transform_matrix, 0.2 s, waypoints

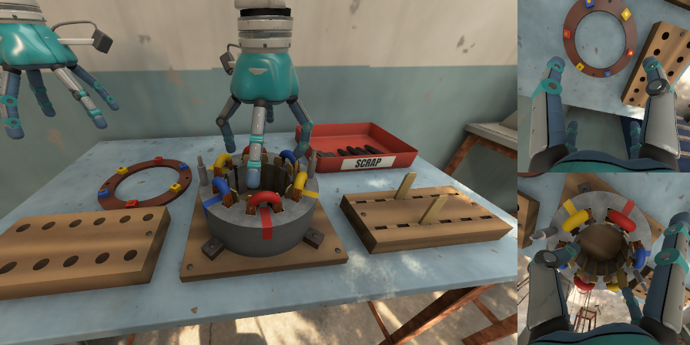R 422 -8 989, 1 0 -100, -15 -99 0, 88, tips 0 -50 123, 96 0 109, 0 51 123, -96 0 109. L 489 323 1017, -1 0 -100, -39 -92 0, 126, tips 0 73 123, 73 0 123, 0 -72 123, -73 0 123. Base. Head 0 36. Camera 164 0 1129, 81 0 -58, 0 -100 0
right matrix: 0.989 -0.147 0.008 0.422 -0.147 -0.989 -0.004 -0.008 0.008 0.003 -1.000 0.989; gripper: 0.088; thumb: 0.000 -0.050 0.123; index: 0.096 0.000 0.109; middle: 0.000 0.051 0.123; ring: -0.096 0.000 0.109
left matrix: 0.920 -0.391 -0.006 0.489 -0.391 -0.920 0.000 0.323 -0.006 0.002 -1.000 1.017; gripper: 0.126; thumb: 0.000 0.073 0.123; index: 0.073 0.000 0.123; middle: 0.000 -0.072 0.123; ring: -0.073 0.000 0.123
base: 0.000 0.000 0.000
head: -0.001 0.621

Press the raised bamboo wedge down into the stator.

right matrix: 0.989 -0.147 0.006 0.422 -0.147 -0.989 -0.002 -0.008 0.006 0.001 -1.000 0.971; thumb: 0.000 -0.051 0.123; index: 0.095 0.000 0.110
left thumb: 0.000 0.072 0.124; middle: 0.000 -0.072 0.124
